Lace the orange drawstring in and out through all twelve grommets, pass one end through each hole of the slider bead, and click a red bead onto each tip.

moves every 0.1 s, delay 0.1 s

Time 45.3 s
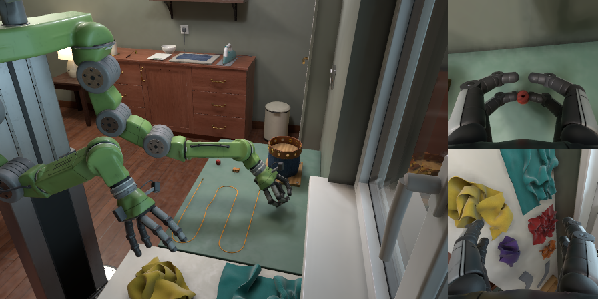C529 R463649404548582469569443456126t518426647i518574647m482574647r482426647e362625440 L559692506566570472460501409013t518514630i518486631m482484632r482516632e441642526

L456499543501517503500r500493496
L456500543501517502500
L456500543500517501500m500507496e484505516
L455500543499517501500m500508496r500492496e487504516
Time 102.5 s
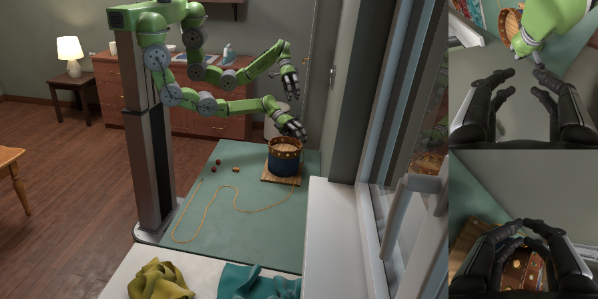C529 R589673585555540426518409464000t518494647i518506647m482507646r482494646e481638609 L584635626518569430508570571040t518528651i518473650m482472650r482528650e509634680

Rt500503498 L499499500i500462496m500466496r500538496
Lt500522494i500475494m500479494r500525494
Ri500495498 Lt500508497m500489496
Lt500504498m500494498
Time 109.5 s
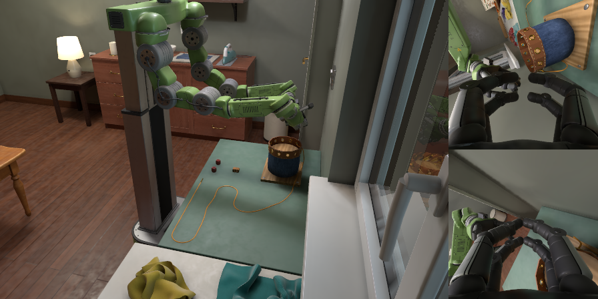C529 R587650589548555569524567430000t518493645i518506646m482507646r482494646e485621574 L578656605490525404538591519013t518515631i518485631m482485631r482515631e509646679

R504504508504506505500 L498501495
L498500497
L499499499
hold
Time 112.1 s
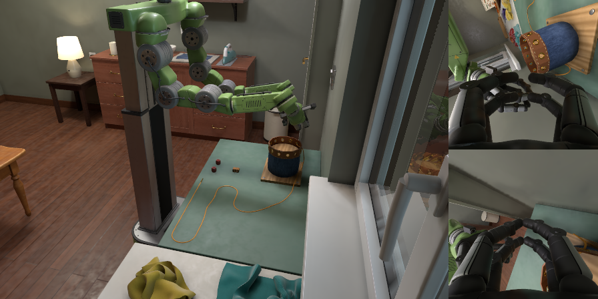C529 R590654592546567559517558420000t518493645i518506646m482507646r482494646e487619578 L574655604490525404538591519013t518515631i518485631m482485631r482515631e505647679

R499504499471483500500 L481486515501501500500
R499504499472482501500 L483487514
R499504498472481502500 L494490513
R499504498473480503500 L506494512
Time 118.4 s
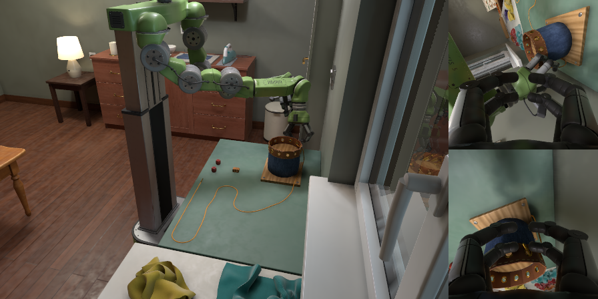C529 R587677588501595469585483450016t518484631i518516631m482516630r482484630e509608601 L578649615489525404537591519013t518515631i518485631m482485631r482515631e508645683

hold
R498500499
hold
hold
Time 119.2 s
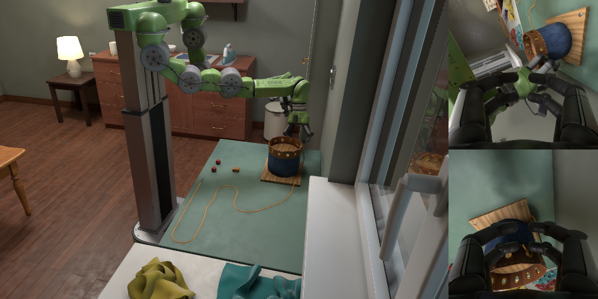C529 R587678587502595469583481448011t518487631i518514631m482514630r482486630e509609600 L578649615489525404537591519013t518515631i518485631m482485631r482515631e508645683

R503497495498509496500t500504500i500495500m500495500r500505500
R502497494498511495500t500503500i500495500m500495500r500505500
R501497494498511495500t500503500i500495500r500505500
R499497496499507497500t500504500i500495500m500495500r500505500
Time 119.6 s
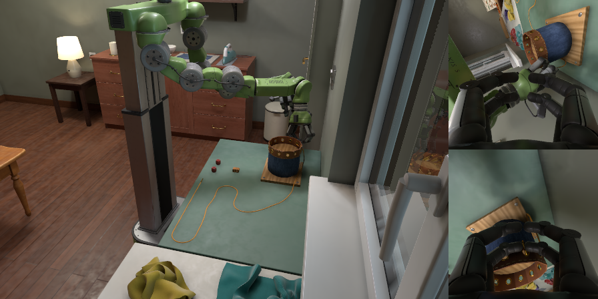C529 R589677585502594466574475438000t518492631i518508631m482508630r482492631e511607601 L578649615489525404537591519013t518515631i518485631m482485631r482515631e508645683

Rt500500499i500499499m500499499r500501499
Rt500501498i500497497m500496497r500504497
Rt500500498i500498497m500497497r500503497
Rt500502498i500497498m500496497r500504497
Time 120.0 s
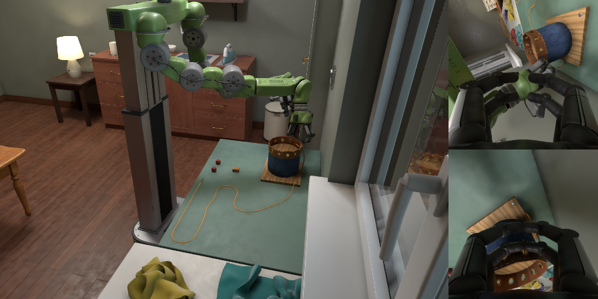C529 R589677584502594465571474435000t518493630i518506630m482508631r482492631e511606600 L578649615489525404537591519013t518515631i518485631m482485631r482515631e508645683

Rt500501499i500498499m500497498r500503498
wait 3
R497498499
hold
hold
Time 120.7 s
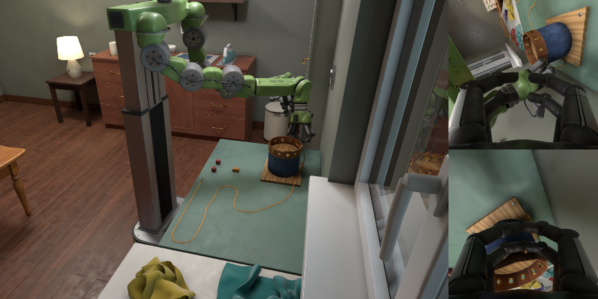C529 R589677584503594465571474435000t518493630i518506629m482508630r482492631e511606600 L578649615489525404537591519013t518515631i518485631m482485631r482515631e508645683

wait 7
R498500500e502500500
R501500502e506497502 Le502500500
R503501505
R503498506503498498500
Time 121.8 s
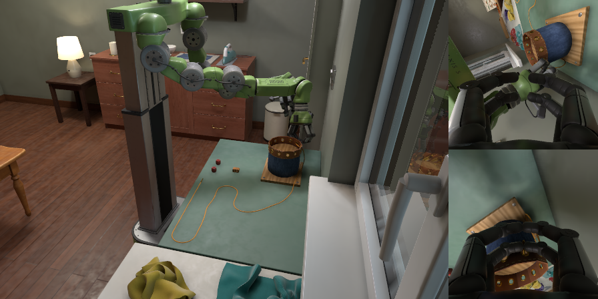C529 R590677585502594465571474435000t518493630i518506629m482508630r482492631e511606601 L578649615489525404537591519013t518515631i518485631m482485631r482515631e508645683

R500497506506495496500
R497495504508493494500e479528493
R495493503510492492500
R495493503511491492500
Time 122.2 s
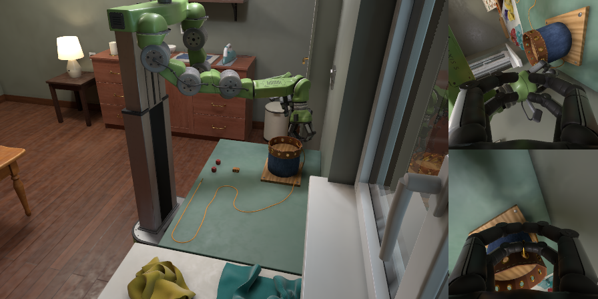C529 R591676588511596473574475438000t518493630i518506629m482508630r482492631e508611600 L578649616489525404537591519013t518515631i518485631m482485631r482515631e508645683

R496493504511490492500
R497493504510490492500
R496493504510491493500
R496493503511491493500
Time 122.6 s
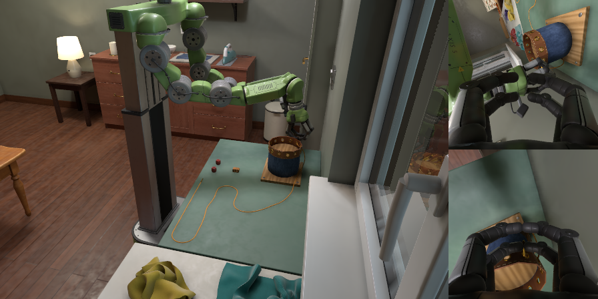C529 R590673590524596490579474445000t518493630i518506629m482508630r482492631e499621596 L578649615489525404537591519013t518515631i518485631m482485631r482515631e508645683

R496493503511491493500
R496494504511490492500
R497493504511490492500
R496493503511490492500
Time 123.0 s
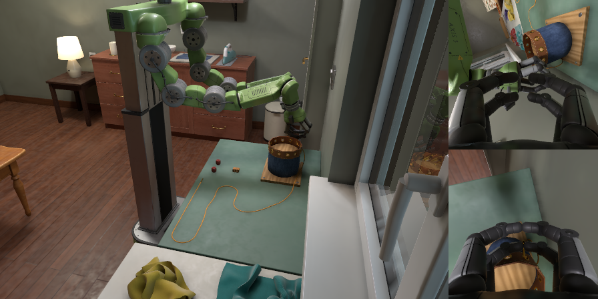C529 R589671592534593509584474452000t518493630i518506629m482508630r482492631e492626592 L578649615489525404537591519013t518515631i518485631m482485631r482515631e508645683

R495490503511491492500
R493491503511491493500
R493490503511490493500
R492491503511490492500
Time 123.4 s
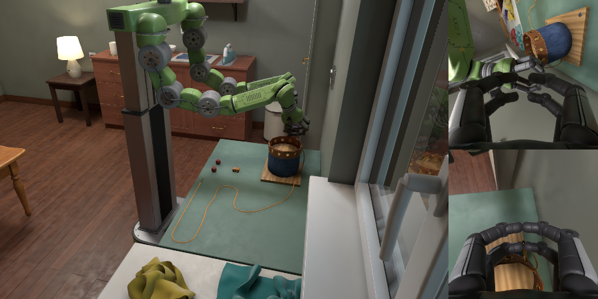C529 R588667594542587527587471459000t518493630i518506629m482508630r482492631e487630588 L578649615489525404537591519013t518515631i518485631m482485631r482515631e508645683

R493490503511491492500
R493490503511491492500
R493489503511490492500
R491488504511490493500
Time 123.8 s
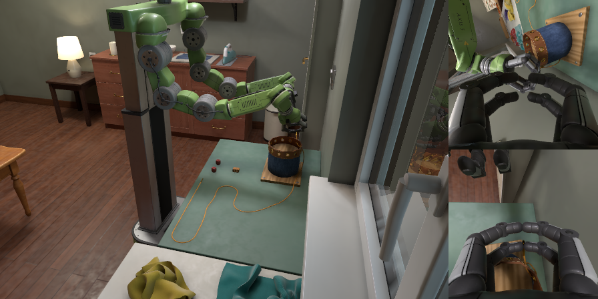C529 R585663596546576546588467466000t518493630i518506629m482508630r482492631e483633584 L578649615489525404537591519013t518515631i518485631m482485631r482515631e508645683

R490486505511490493500 L499498499
R489483506511491492500 L499496497
R488481508510491492500 L498494495
R489480511508493495500 L498493495501500500500
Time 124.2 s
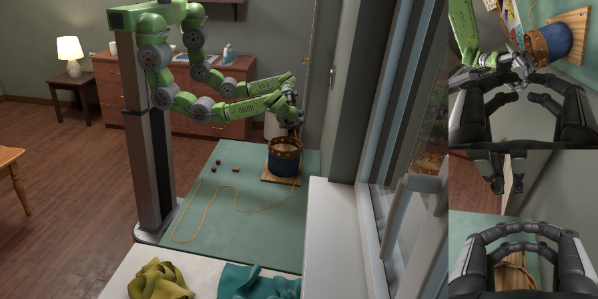C529 R582657599547563562588462473000t518493630i518506629m482508630r482492631e480634581 L578648615489525404537591519013t518515631i518485631m482485631r482515631e508645683

R492479514505496498500 L498494495
R494481509505500503500 L499499494
R495483500508504507500 L499504494
R496487483513508513500 L499508493
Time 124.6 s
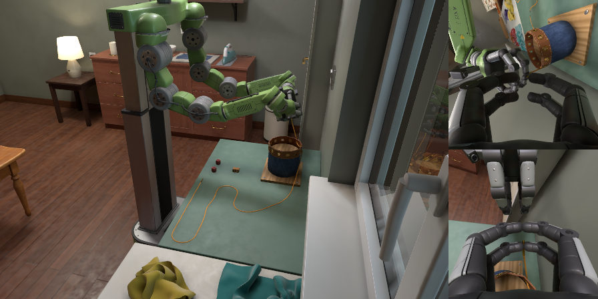C529 R579649603545558568589462474000t518493630i518506629m482508630r482492631e479634581 L577647613489526404537591520013t518515631i518485631m482485631r482515631e508644682

R496492470518511519500 L499509493
R497495466521512523500 L499510492
R499497470521512525500 L499510492
R502499477521512526500e515485481 L498509493e501500498
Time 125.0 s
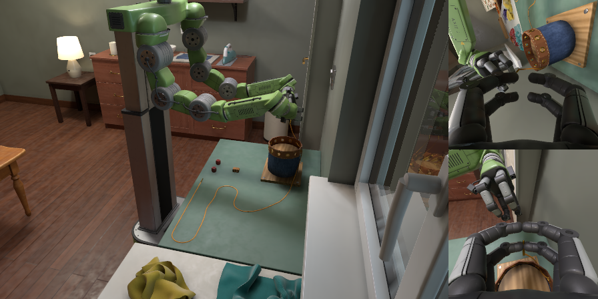C529 R578645592541550576589498454000t518493630i518506629m482508630r482492631e481629575 L577651609489526404537591520013t518515631i518485631m482485631r482515631e508645681

R505502483522512527500 L498507494499500500500e499500498
R507504491522511527500 L498506495e499500498
R509506497521510527500 L499506495e501501498
R511509504520508528500e522487491 L499505494e502500498
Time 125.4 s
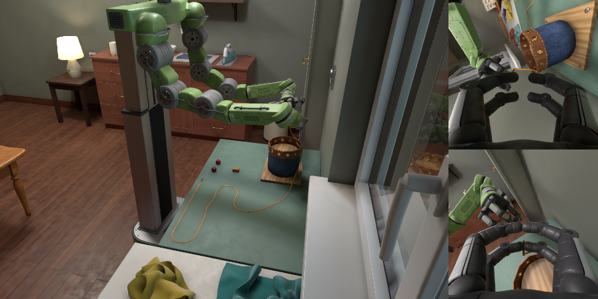C529 R580646586537542583575540447000t518493630i518506629m482508630r482492631e487622568 L577654607489525404537591519013t518515631i518485631m482485631r482515631e508646680

R513511510520507528500 L498504494
R515512515518507526500 L498502494
R514512517516506524500 L498501495
R511510516512504518500 L498501495
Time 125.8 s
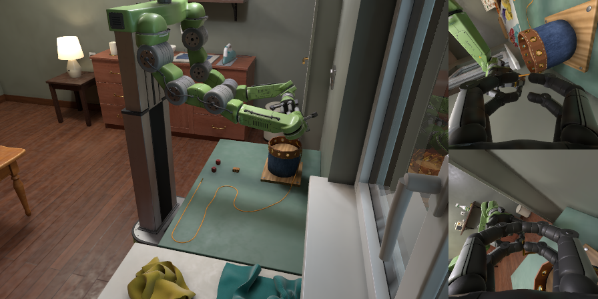C529 R586650590531530590546578458000t518493630i518506629m482508630r482492631e497616565 L577656604489525404537591519013t518515631i518485631m482485631r482515631e508646679

R507506513508502512500 L498500496
R503503508504501506500 L499500497
hold
L498499499
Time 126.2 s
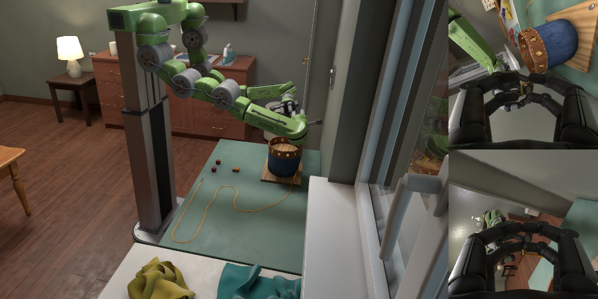C529 R590653595529523593527591469000t518493630i518506629m482508630r482492631e504611565 L577657602489525404537591519013t518515631i518485631m482485631r482515631e508646679

R498499501
R498499501
hold
hold
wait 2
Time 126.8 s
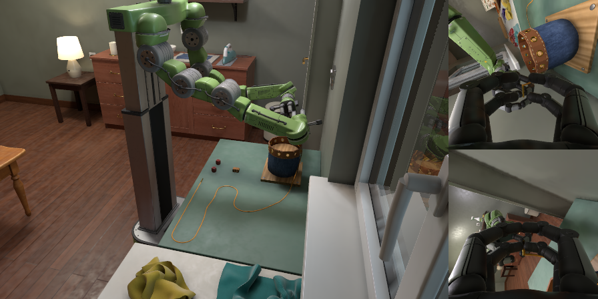C529 R590654595529524593528591468000t518493630i518506629m482508630r482492631e504611565 L577657602489525404537591519013t518515631i518485631m482485631r482515631e508646678

R497498502
hold
hold
hold
L498500498496498500500
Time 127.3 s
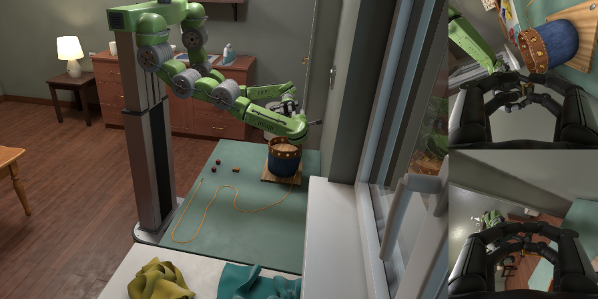C529 R590653595529524593528591468000t518493630i518506629m482508630r482492631e504611565 L577657602489525404537591519013t518515631i518485631m482485631r482515631e508646678

L498501496493497501500
L497502495492497501500
L498501495492496501500
L497502495491496502500
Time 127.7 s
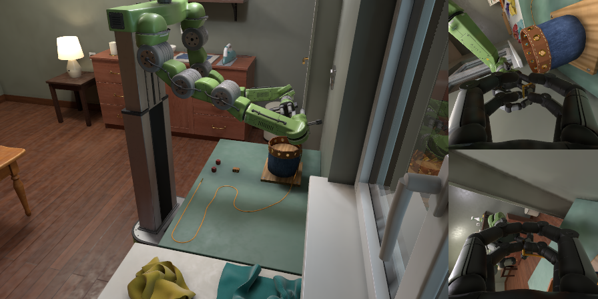C529 R590653595529524593528591468000t518493630i518506629m482508630r482492631e504611565 L577657601491519402536592515013t518515631i518485631m482485631r482515631e506648679

L497502495491496502500
L498502495491496502500
L498502495492496501500
L498501494494497501500
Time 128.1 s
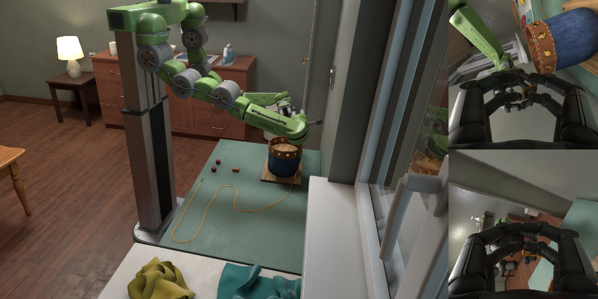C529 R590653595529524593528591468000t518493630i518506629m482508630r482492631e504611565 L576658598497505400533594504013t518515631i518485631m482485631r482515631e503650679

L498500492496498501500
L498500491
L499499491
hold
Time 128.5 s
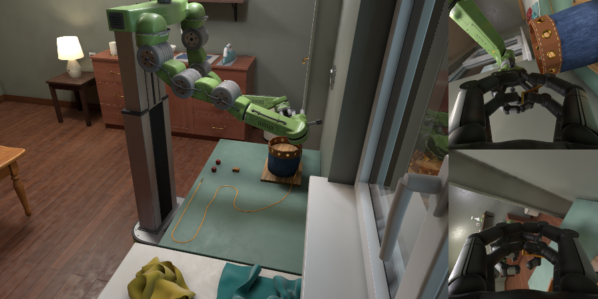C529 R590653595529524593528591468000t518493630i518506629m482508630r482492631e504611565 L576658595500499400532595499013t518515631i518485631m482485631r482515631e501652678

L499499498
hold
hold
Lt500495500i500505500m500505500r500495500
hold
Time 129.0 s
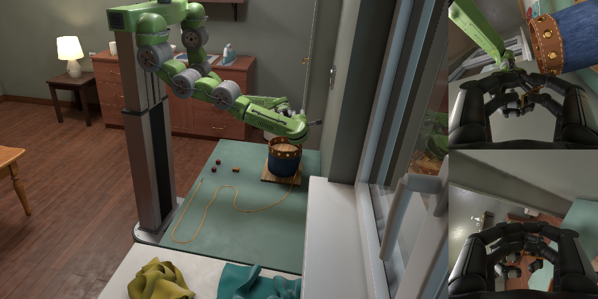C529 R590653595529524593528591468000t518493630i518506629m482508630r482492631e504611565 L576658593500499400532595499013t518514631i518485631m482485631r482515631e502651677

Lt500495500i500505500m500505500r500495500
Lt500496500i500505500m500505500r500495500
Lt500497500i500505500m500505500r500495500
Lt500497500i500505500m500500499r500495500
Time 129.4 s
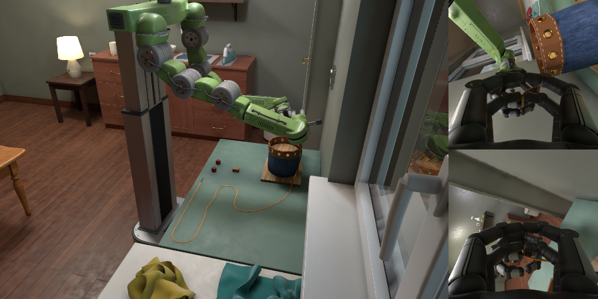C529 R590653595529524593528591468000t518493630i518506629m482508630r482492630e504611565 L576658593500499400532595499001t518508631i518491631m482491631r482509631e502651677

Lt500496500i500505500m500500499r500500499
Lt500495500i500506500
Lt500495499i500506499
Lt500494499
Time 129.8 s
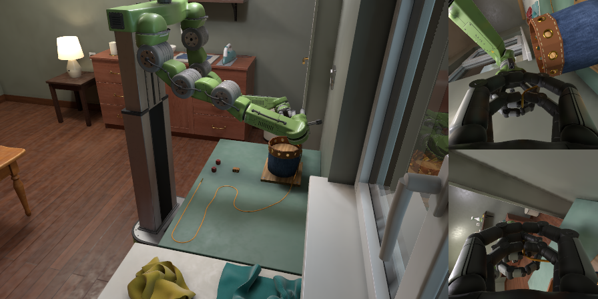C529 R590653595529524593528591468000t518493630i518506629m482508630r482492630e504611565 L576658593500499400532595499000t518506633i518494633m482490631r482509631e502651677

Lt500497497i500507495m500505498r500495498
Lt500495496i500509494m500507497r500493497
Lt500495495r500493497
Lm500506497
Lt500495496i500508495
Lt500500497i500503496m500502498r500499498
Lt500506499i500495498m500497500r500504500
Lt500508500i500492499m500495500r500506500
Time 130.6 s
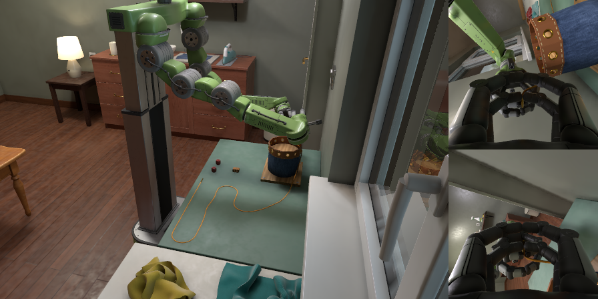C529 R590653595529524593528591468000t518493630i518506629m482508630r482492630e504611565 L576658593500499400532595499000t518506631i518494632m482491631r482508630e502651677

Lt500506500i500492500m500495500r500506500
hold
hold
hold
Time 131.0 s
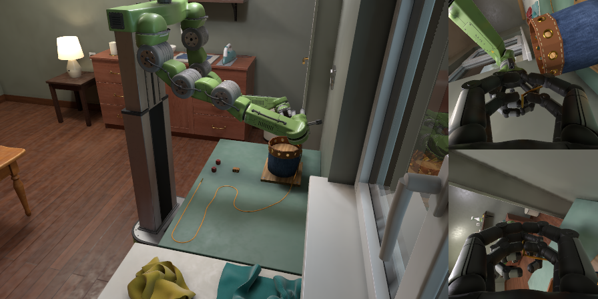C529 R590653595529524593528591468000t518493630i518506629m482508630r482492630e504611565 L576658593500499400532595499011t518513631i518487631m482486631r482514630e502651677

hold
L498499502
Lr500499500
L499499502
L499499502
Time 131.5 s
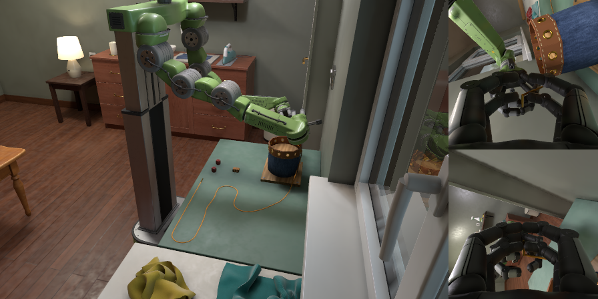C529 R590653595529524593528591468000t518493630i518506629m482508630r482492630e504611565 L576658594500499400532595499012t518514630i518486631m482486631r482514630e501652677

hold
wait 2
Lt500496500i500505500m500505500r500496500
L499499500t500495500
Li500505500m500505500r500496500
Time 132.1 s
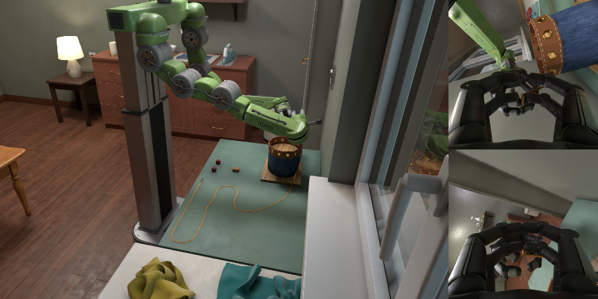C529 R590653595529524593528591468000t518493630i518506629m482508630r482492630e504611565 L576658594500499400532595499010t518513630i518487631m482486631r482513630e501652678

Lt500496500i500505500m500505500r500495500
Lt500497500i500505500m500505500
Lt500497500i500505500m500505500r500495500
Lt500496500i500506499m500500499r500501500
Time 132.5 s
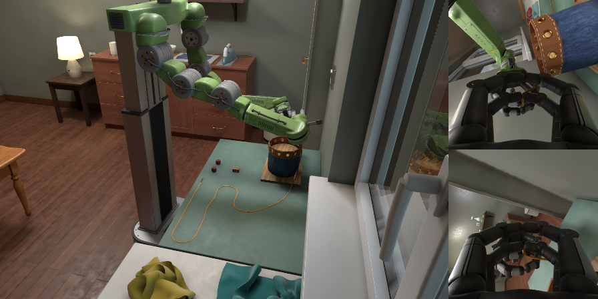C529 R590653595529524593528591468000t518493630i518506629m482508630r482492630e504611565 L576658594500499400532595499000t518507631i518493631m482492631r482508631e501652678

Lt500496500i500506499r500501500
Lt500495500i500506499
Lt500494499
Lt500497497i500505496m500502499r500497499
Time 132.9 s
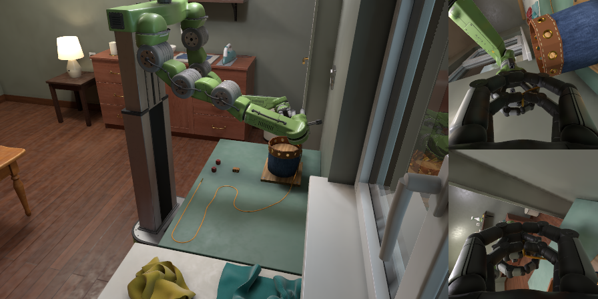C529 R590653595529524593528591468000t518493630i518506629m482508630r482492630e504611565 L576658594500499400532595499000t518506633i518494633m482492630r482508631e501652678

Lt500495496i500509494m500506498r500493497
Lt500495495i500510493m500507497
hold
hold
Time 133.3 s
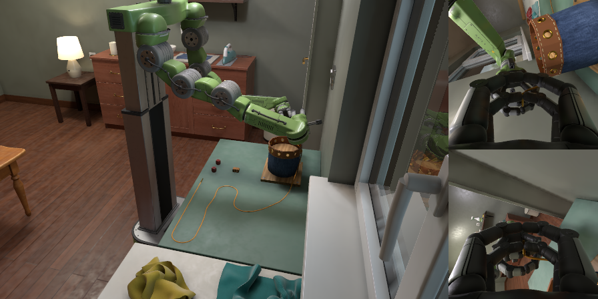C529 R590653595529524593528591468000t518493630i518506629m482508630r482493630e504611565 L576658594500499400532595499000t518505632i518494632m482492631r482507631e501652678

Li500510494m500507496r500493496
Rt500499500i500500499m500498499r500501499 Lt500489492i500518488m500515490r500485490
Rt500496501i500504501m500502500r500497500 Lt500483487i500526479m500524482r500477482
Rt500494501i500508501m500506500r500493500 Lt501480483i500530473m500528476r500472476
Rt500494500i500508501m500507500
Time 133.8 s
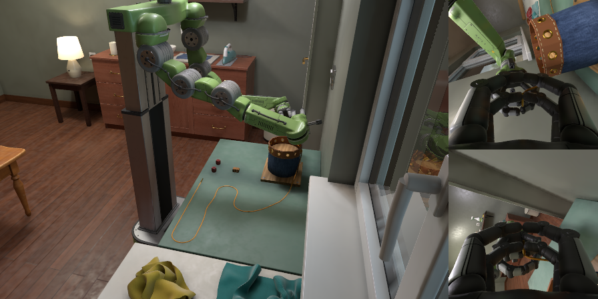C529 R590653595529524593528591468002t518490630i518508630m482509630r482491630e504611565 L576658594500499400532595499000t518505631i518495632m482492631r482508631e501652678

Rt500496500
Lt499481484
Rr500499500
hold
hold
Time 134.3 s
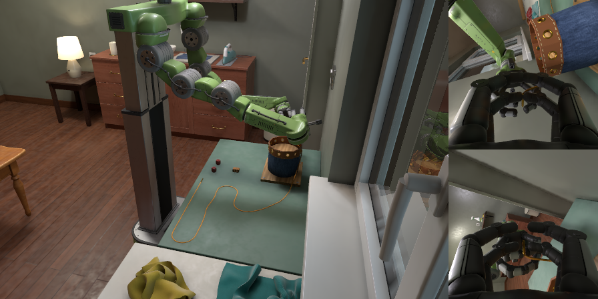C529 R590653595529524593528591468014t518485630i518514630m482515630r482486630e504611565 L576658594500499400532595499000t518505631i518495631m482492631r482508631e501652678

hold
R500497498
R502495494
R502492490498499498500e503497494 L494498501499500498500
R499492488495498495500e500497494 L488496501499499495500
